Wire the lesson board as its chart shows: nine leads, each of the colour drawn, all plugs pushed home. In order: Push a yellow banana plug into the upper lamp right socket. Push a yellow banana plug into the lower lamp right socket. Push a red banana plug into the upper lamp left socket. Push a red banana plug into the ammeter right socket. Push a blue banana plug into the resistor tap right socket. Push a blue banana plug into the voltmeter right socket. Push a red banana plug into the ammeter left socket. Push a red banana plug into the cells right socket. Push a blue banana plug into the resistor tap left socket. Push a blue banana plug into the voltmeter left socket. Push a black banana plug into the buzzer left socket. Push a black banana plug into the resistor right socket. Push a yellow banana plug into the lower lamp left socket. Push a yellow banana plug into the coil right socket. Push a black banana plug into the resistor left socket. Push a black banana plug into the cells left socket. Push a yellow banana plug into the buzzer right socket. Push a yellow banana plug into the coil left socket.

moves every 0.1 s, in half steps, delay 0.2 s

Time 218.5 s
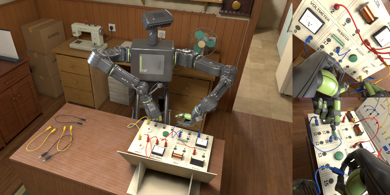C535 R526731525519590539536530412001t517534606i520556607m507545563r490543555l478542551e443644548 L553720510417534544466406507012t515472625i516434625m506457574r490460566l479461560e627671554

R528498486508568492500e516540483
R528496486508566492500
R527498488505560493500
R522498490504550495500
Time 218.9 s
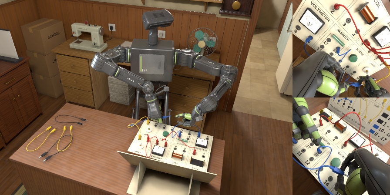C535 R533731521541586529491535407001t518535606i519556607m507545563r490543555l478542551e447650544 L553720510417534544466406507012t515472625i516434625m506457574r490460566l479461560e627671554

R516498494504536495500
R505498498502520496500
R498498499
hold
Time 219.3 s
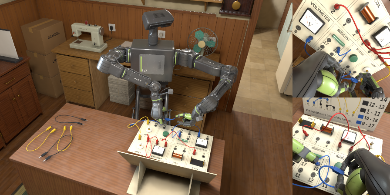C535 R538731519552584516462539416001t518535606i519556607m507545563r490543555l478542551e452651543 L553720510417534544466406507012t515472625i516434625m506457574r490460566l479461560e627671554

hold
hold
hold
R497498501499488497500 L500492509497488497500
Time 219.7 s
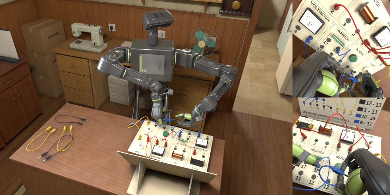C535 R538731518552584515462539416001t518535606i519556607m507545563r490543555l478542551e452651543 L553720510417534544466406507012t515472625i516434625m506457574r490460566l479461560e627671554

R498498499496476494500 L501486518497474492500
R496498498496464489500e469514502 L502478525498460488500
R497500497495452487500 L502472531497450486500
R497500492494446484500 L502470536498442484500
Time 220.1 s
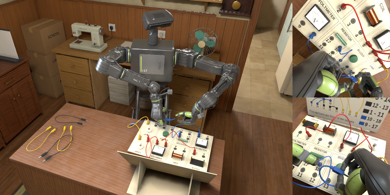C535 R538731518552582523478539411001t518535606i519556607m507545563r490543555l478542551e448653543 L553718512412539528460408501012t515472625i516434625m506457574r490460566l479461560e632669560

R497500492496444483500 L502470536501440483500
R497500492498446484500 L499476532503446484500
R496500494497452486500 L497488527504454486500
R497500497498464488500 L492514518503470493500
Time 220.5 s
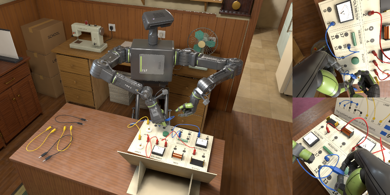C535 R538731517549577542520537409001t518535606i519556607m507545563r490543555l478542551e440662544 L554712518414550489452414483012t515472625i516434625m506457574r490460566l479461560e639665570

R498500499499476493500 L490532509502488496500
R499498502500488496500 L491524505
R499498502501496498500 L497508503
L498498504
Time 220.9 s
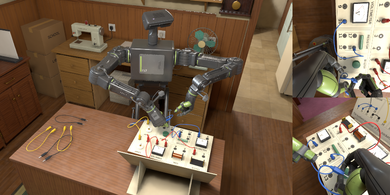C535 R538731516544574551540535415001t518535606i519556607m507545563r490543555l478542551e437670544 L553717520418553478452416475012t515472625i516434625m506457574r490460566l479461560e639665570

R498498504
hold
hold
L482508492502500501500e488492482
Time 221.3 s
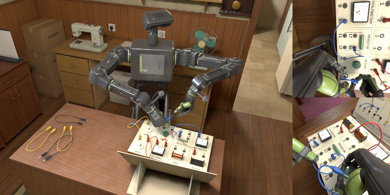C535 R538731516544574551540535415001t518535606i519556607m507545563r490543555l478542551e437670544 L553717520418553478452416475012t515472625i516434625m506457574r490460566l479461560e639665570

L465518485
L456522485502500501500
L456524490
L464520493
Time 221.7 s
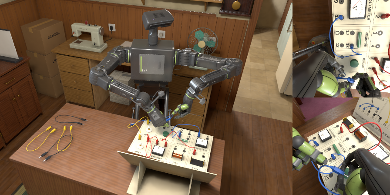C535 R538731516544574551540535415001t518535606i519556607m507545563r490543555l478542551e437670544 L547721517418553479453416474012t515472625i516434625m506457574r490460566l479461560e634665563

L475514498
L487506501
Lm500499500
hold
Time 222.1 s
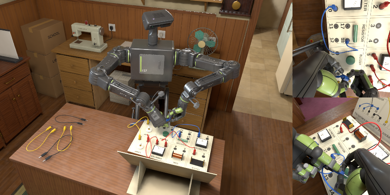C535 R537731516544574551540535415001t518535606i519556607m507545563r490543555l478542551e437670544 L541724516418553479453416474012t515472625i516434625m506457574r490460566l479461560e631666559

Lt501494500i500503500
Lm500500501
L497498501t501494500i500504500
Lt500495500i500504500
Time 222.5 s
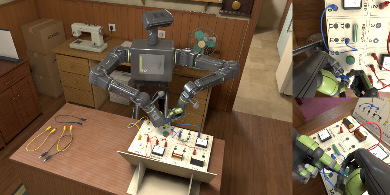C535 R538731516544574551540535415001t518535606i519556607m507545563r490543555l478542551e437670544 L541724516418553479453416474007t515468625i516436625m506456574r490460566l479461560e631666559

Lt500495500i500504500
Lt499500499i500504500
Lt500501499i500502500
Lt500490497i501508498m500500499r500500499l500500499
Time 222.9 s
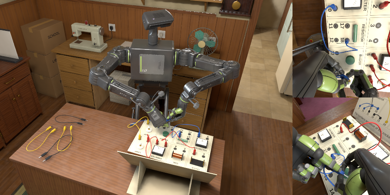C535 R538731516544574551540535415001t519535606i519556607m507545563r490543555l478542551e437670544 L541724516418553479453416474002t515464625i516439626m506456574r490460566l479461560e631666559

Lt502481494i503515494m500500497r500500497l500500497
Lt502475491i504521491m500500497l501500497
Rt501512494i502489495 Lm500500497r500500497
Lm500500497r500500497l501499497
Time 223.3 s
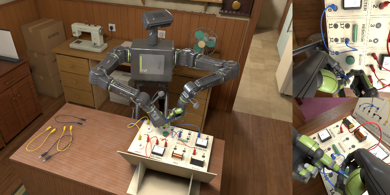C535 R538731516544574551540535415001t519535606i519556607m507545563r490543555l478542551e437670544 L541724516418553479453416474000t515462624i517441625m506456571r490460564l479461557e631666559

Lm500500497
Lm500500497r500500497l500500498
Lm500500497r500500497l500500498
hold
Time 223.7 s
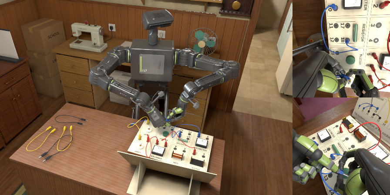C535 R537731516544574551540535415001t519535606i524556607m507545563r490543555l478542551e437670544 L541724516417553479453416474000t514462624i518441625m506456568r490460560l479460554e631666559

Li501521491m500500497r500499498l500499498
hold
Rt501513492i496490494
Rt501510494 Lm500499498r499499499l500499499
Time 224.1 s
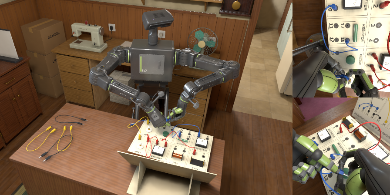C535 R537731516544574551540535415001t519535607i524556607m507545563r490543555l478542551e437670544 L541724516418553479453416474000t513462624i516441625m507456564r490459558l479460552e631666559

Rt500503498i501497499
Rt501499500i506500500
Rt501497500i506503500 Lr500499499
Rt500495500i503504500
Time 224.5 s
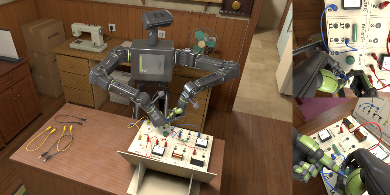C535 R537731516544574551540535415003t519534607i522557608m507545563r490543555l478542551e437670544 L541724516418553479453416474000t513462624i516441625m507455562r490459557l478459551e631666559

Rt499492500i499509500m500499505r500499504l501498503
Rt499496500i496508501m500499506l500499503
Ri495504500m500500506r500498506l501498505
Rt499502500i495501500m499500506r500499504l500499503
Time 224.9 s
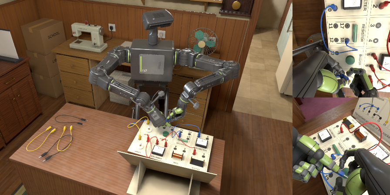C535 R538731516544574551540535415014t518526607i523565608m507544567r490541559l478541553e437670544 L541724516418553479453416474000t513462624i516441625m507455562r490458556l478459551e631666559

Rm499499505r500500502
R494498499i498500500r500500502l500500502
R473502493r500500502e488502503
R452504486499496502500r500500502
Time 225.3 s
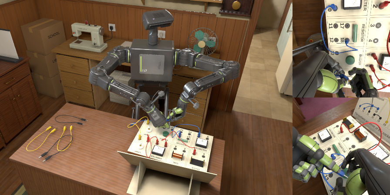C535 R537731516544574551540535415012t517528607i518566608m506543573r490541563l478539557e437670544 L541724516418553479453416474000t513462624i516441625m507455562r490458556l478459551e631666559

R446498489495478502500r500500502l501500502
R452492501490460502500r500500502 Lt503477491r500499499
R464484513487444505500m500500501
R473482521484436506500
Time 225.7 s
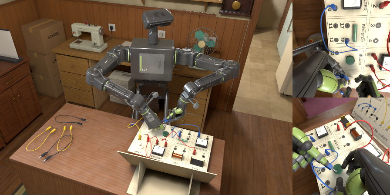C535 R527731514535577554552532421012t517528607i518566608m506543574r490540565l479539559e431673546 L541724516418553479453416474000t513462624i516441625m507455562r490458556l478459551e631665558

R475482526483432504500
R474484526484430502500e513498495
R472486525482432501500
R471486527481432498500
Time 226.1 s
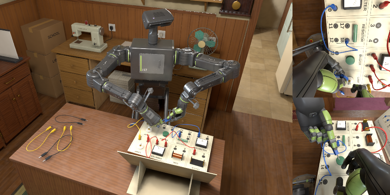C535 R520728519504584554584526453012t517528607i518566608m506543574r490541566l479539560e433674545 L541724516418553479453416474000t512462624i516441625m507455562r490457556l478459551e631665559

R470486528483432495500
R470494528485432494500
R470496528485430494500e508502497
R470496528486432492500e505500498 L501496503500502500500
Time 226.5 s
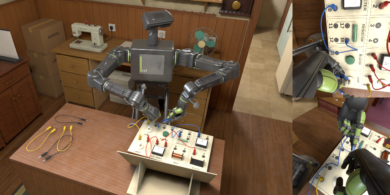C535 R512726524483591538598520498012t517528607i518566608m506543574r490541566l479539560e434676545 L541724516418553479453416474000t512462624i516441625m507455562r490457556l478459551e631666559

R468496530488432488500e497504501 L513486506499506497500
R466498529490432487500 L521480507499514493500
R466502529491432485500 L509484504499530487500
R467504527494432484500 L490488498500546480500
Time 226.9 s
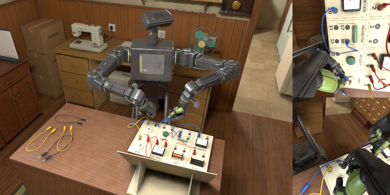C535 R505726529476595517588514546012t517528607i518566608m506543574r490541566l479539560e434676545 L544722517418555484449417477000t512462624i516441625m507455562r490457556l478459551e632665560

R465512526496432483500e491512505 L476494494498556475500
R464516523498432484500 L472494494497560472500
R465522526500432485500 L473494497492562473500e434472452
R467528527501432483500 L475492498490564474500
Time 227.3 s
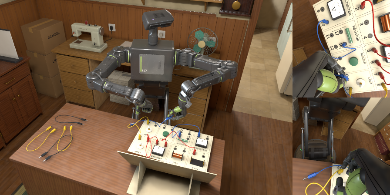C535 R498729533483599502554507584012t517528607i518566608m506543574r490541566l479539560e432679546 L541721516428568514431428502000t512462624i516441625m507455562r490457556l478459551e622661550

R465532526503434484500 L474494500485564474500
R465536524505436485500e496518505 L473494501483562475500
R472552519506448487500 L473496501481562479500
R481566514504462491500 L473496501479564482500
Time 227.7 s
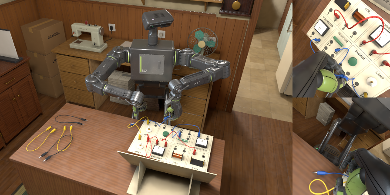C535 R491736539496600499507502600012t517528607i518566608m506543574r490541566l479539560e430684548 L537721517456583535429444544000t512462624i516441625m507455562r490457556l478459551e608656543

R490566509502478496500 L474496504476564485500e465480489
R498554506 L474494504473562486500
R501528503 L476496505474562491500
R499508502 L478496506472564494500
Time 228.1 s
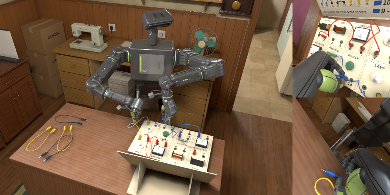C535 R489750540500600500488500599012t517528607i518566608m506543574r490541566l479539560e431691549 L532721517485593534455463581000t512462624i516441625m507455562r490457556l478459551e601652540

L479496508470564498500
L479496508471562501500e517498507
L482498507474558504500e524500510
L484498506478554506500e528506512
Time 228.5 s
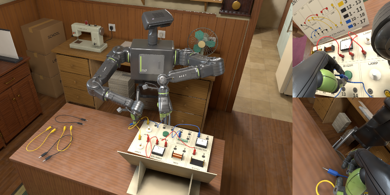C535 R489752540500600500488500599012t517528607i518566608m506543574r490541566l479539560e431692549 L528721517501599516499484599000t512462624i516441625m507455562r490457556l478459551e602651541

L487498505481544505500
L491498505485530504500
L497498503492516503500
L499498502
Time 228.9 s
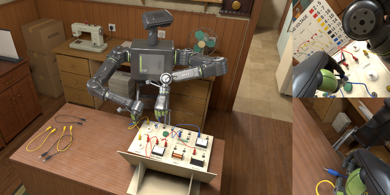C535 R489752540500600500489500599012t517528607i518566608m506543574r490541566l479539560e431692549 L525721517500600500532499595000t512462624i516441625m507455562r490457556l478459551e607652543

hold
hold
Lt503478491
hold
hold
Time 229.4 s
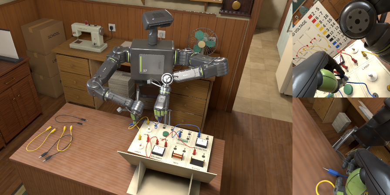C535 R489752540500600500489500599012t517528607i518566608m506543574r490541566l479539560e431692549 L525721517500600500534500594000t512462624i516441625m507455562r490457556l478459551e608652543

L502500501
hold
L499498502
hold
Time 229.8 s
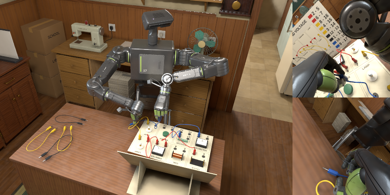C535 R489752540500600500489500599012t517528607i518566608m506543574r490541566l479539560e431692549 L525721517500600500534500594000t510461624i516441625m507455562r490457556l478459551e608653543

R499494502 Lt507478491
R495476502
R488454502
R484440502e481452498
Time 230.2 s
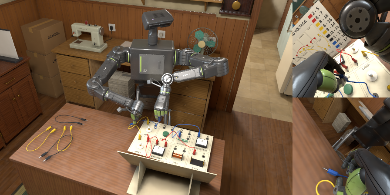C535 R488750540500600500489500599012t517528607i518566608m506543574r490541566l479539560e430691549 L525721517500600500534500594000t510461624i516441625m507455562r490457556l478459551e608653543

R484436502e485440495
R487442501e485454500
R490454502e488464502
R495472502e493476501
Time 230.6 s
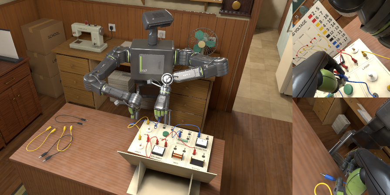C535 R485737540500600500489500599012t517528607i518566608m506543574r490541566l479539560e426681549 L525721517500600500534500594000t510461624i516441625m507455562r490457556l478459551e608653543

hold
R499500502500500500500
Lt508478491
R499498502
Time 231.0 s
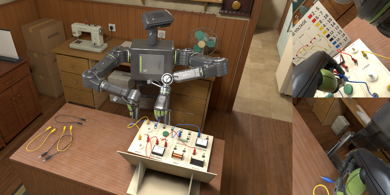C535 R484733540500600500489500599012t517528607i518566608m506543574r490541566l479539560e426678549 L525721517500600500534500594000t510461624i516441625m507455562r490457556l478459551e608653543

hold
R499498502500510500500
R499498502500524500500
R497498501500540500500
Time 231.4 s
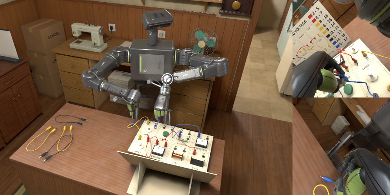C535 R484733540500600500492500600012t517528607i518566608m506543574r490541566l479539560e425678549 L525721517500600500534500594000t511461624i516441625m507455562r490457556l478459551e608653543

R497498503500554500500
R497498503500562500500e455498528
R497498503498566499500
R497498501498568499500
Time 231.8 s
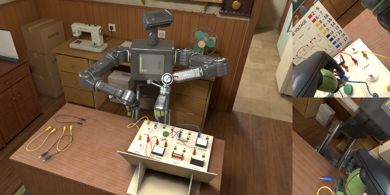C535 R484733540500600500530500596012t517528607i518566608m506543574r490541566l479539560e418679554 L525721517500600500534500594000t512461624i516441625m507455562r490457556l478459551e608653543

R497498501501568498500
R497498503501568498500e453498543
R497498503500570500500
R497498501498570499500
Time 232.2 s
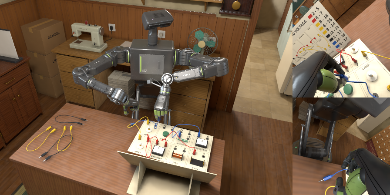C535 R483733540500600500573500568012t517528607i518566608m506543574r490541566l479539560e407679563 L525721517500600500534500594000t512461624i516441625m507455562r490457556l478459551e608653543

R497498501498568499500
R497498503500568500500e462486547
R497498503500568500500
R497496501500570500500
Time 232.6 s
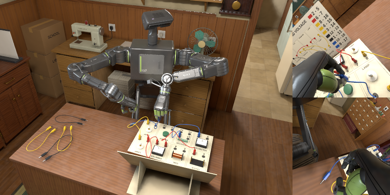C535 R482733540500600500598500521012t517528607i518566608m506543574r490541566l479539560e397677573 L525721517500600500534500594000t512461624i516441625m507455562r490457556l478459551e608653543

R499496502500570500500
R499498502500570500500
R499498502500570500500
R498498504500568500500
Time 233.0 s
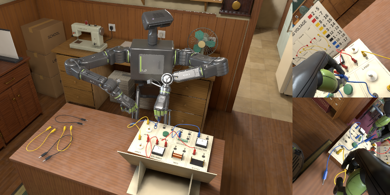C535 R481733540500600500595500468012t517528607i518566608m506543574r490541566l479539560e392675581 L525721517500600500534500594000t512461624i516441625m507455562r490457556l478459551e608653543

R497498503500570500500
R498498499500570500500
R500498500499570502500
R500498500497570501500e523516462
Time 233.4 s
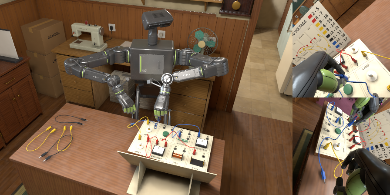C535 R481733540500600501566501425012t517528607i518566608m506543574r490541566l479539560e392677582 L525721517500600500534500594000t512461624i516441625m507455562r490457556l478459551e608653543

R499498497500570500500
R498516499500558500500
R501548503499540502500
R500566504499522502500e521540481
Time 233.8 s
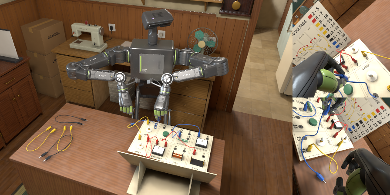C535 R480735540501600500523500403012t517528607i518566608m506543574r490541566l479539560e397681574 L525721517500600500534500594000t512461624i516441625m507455562r490457556l478459551e608652543

R498564504
R500544504
R501520503
hold
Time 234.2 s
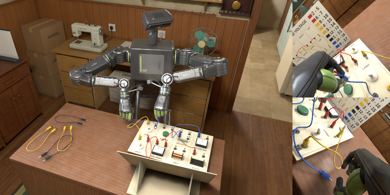C535 R480748540500600500513500401012t517528607i518566608m506543574r490541566l479539560e400689572 L525721517500600500534500594000t512461624i516441625m507455562r490457556l478459551e608653543

hold
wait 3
R501496503
hold
hold
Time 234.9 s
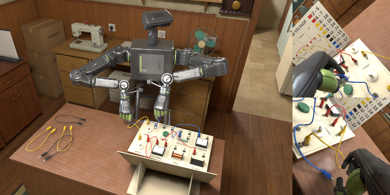C535 R480748540500600500513500401012t517528607i518566608m506543574r490540566l479539560e400690572 L525721517500600500534500594000t512461624i516441625m507455562r490457556l478459551e608653543

R502498501
hold
R504504502500502500500
R509528504500510500500
R515554506500516500500
R513558506
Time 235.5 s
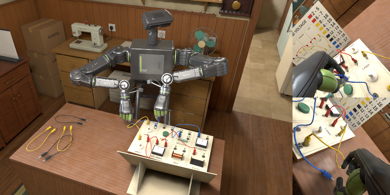C535 R481749540500600500512500401012t517528607i518566608m506543574r490540566l479539560e402692571 L525721517500600500534500594000t512461624i516441625m507455562r490457556l478459551e608653543

R507548503499504502500t500505499i500495500e518528495
R504530502e511514496
R501514503t500504500i500495500e504506500
R499504502i500495500
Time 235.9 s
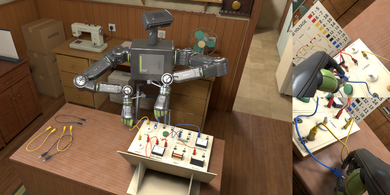C535 R483761541500600500505500400008t517531606i518564608m506543574r490541566l479539560e406699569 L525721517500600500534500594000t512461624i516441625m507455562r490457556l478459551e608653543

Ri500495500
Rt500502500i500495500
Rt500503500i500498500
Rt501503498i501496498m500500499r500500499l500500499
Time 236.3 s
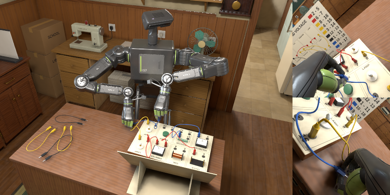C535 R483762540500600500505500400003t517533607i518559608m506543574r490540566l479539560e406699570 L525721517500600500534500594000t512461624i516441625m507455562r490457556l478459551e608653543

Rt501508495i502491495m500500497r500500497l500500497 Lt508477491
Rt501511493i502488493
R501496503t501511494m500500497r500500497l501500497
R501478503i502489495m500500497r500500497
